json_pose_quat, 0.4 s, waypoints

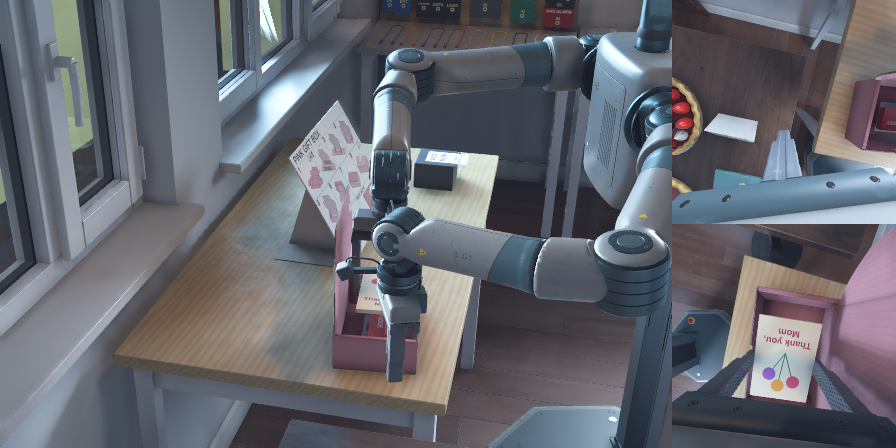R 565 142 111, 0 0 -100, 99 -15 0, 104. L 576 452 133, 0 0 -100, 9 -100 0, 0. Base. Camera 710 1653 1000, -3 -90 -44, -100 3 0
{"right": {"position": [0.565, 0.142, 0.111], "rotation": [0.001, -0.758, -0.653, -0.001], "gripper": 0.104}, "left": {"position": [0.576, 0.452, 0.133], "rotation": [0.001, 0.999, 0.047, 0.000], "gripper": 0.000}, "base": [0.000, 0.000, 0.000]}

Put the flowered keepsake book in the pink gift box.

{"right": {"position": [0.572, 0.141, 0.049], "rotation": [0.000, -0.755, -0.656, 0.002], "gripper": 0.094}, "left": {"rotation": [0.004, 0.999, 0.047, 0.000], "gripper": 0.004}}
